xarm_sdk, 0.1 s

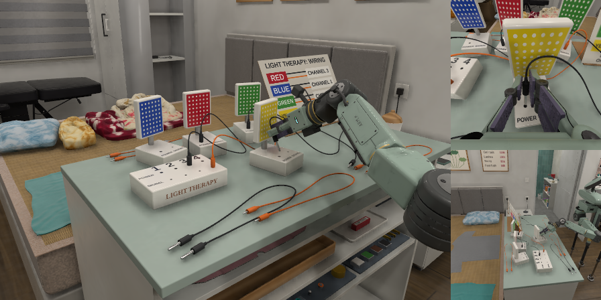R 729 198 958, 84 5 -53, 7 -100 2, 12. Base. Camera 51 897 1272, 74 -57 -36, -61 -80 1
arm.set_servo_cartesian([729.2, 198.3, 957.6, 177.5, -57.7, 6.2])
arm.set_gripper_position(87)
base.move(0.0, 0.0, 0.0)

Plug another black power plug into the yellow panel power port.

arm.set_servo_cartesian([729.7, 197.5, 944.6, 177.5, -57.7, 6.3])
arm.set_gripper_position(0)
